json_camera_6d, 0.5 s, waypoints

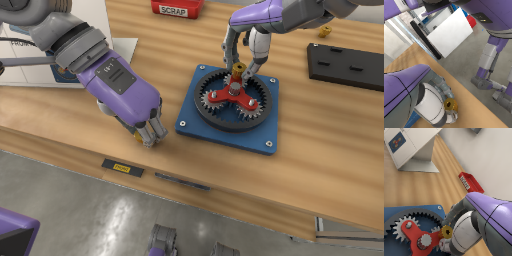R 91 -116 339, 0 51 86, -51 -74 44, 20, tips 14 28 124, 24 63 125, 6 63 126, -10 41 64. L -90 10 317, 0 50 86, -86 -44 25, 20, tips 15 -28 124, 23 -63 125, 7 -63 125, -10 -43 56. Base. Head 15 60. Camera 303, 0 -50 -86
{"right": {"position": [0.091, -0.116, 0.339], "rotation": [-0.857, 0.443, -0.261, -0.515, -0.738, 0.437], "gripper": 0.020, "thumb": [0.014, 0.028, 0.124], "index": [0.024, 0.063, 0.125], "middle": [0.006, 0.063, 0.126], "ring": [-0.010, 0.041, 0.064]}, "left": {"position": [-0.090, 0.010, 0.317], "rotation": [-0.504, 0.746, -0.434, -0.863, -0.435, 0.255], "gripper": 0.020, "thumb": [0.015, -0.028, 0.124], "index": [0.023, -0.063, 0.125], "middle": [0.007, -0.063, 0.125], "ring": [-0.010, -0.043, 0.056]}, "base": [0.000, 0.000, 0.000], "head": [0.267, 1.044]}

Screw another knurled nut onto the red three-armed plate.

{"right": {"position": [0.091, -0.117, 0.339], "rotation": [-0.871, -0.425, 0.247, 0.492, -0.752, 0.438], "gripper": 0.006, "thumb": [0.016, 0.039, 0.122], "index": [0.023, 0.057, 0.123], "middle": [0.006, 0.055, 0.123], "ring": [-0.010, 0.041, 0.059]}, "left": {"position": [-0.090, 0.010, 0.317], "rotation": [-0.501, 0.750, -0.433, -0.866, -0.434, 0.249], "gripper": 0.006, "thumb": [0.016, -0.040, 0.121], "index": [0.023, -0.057, 0.124], "middle": [0.006, -0.057, 0.123], "ring": [-0.010, -0.043, 0.056]}, "base": [0.000, 0.000, 0.000], "head": [0.267, 1.043]}
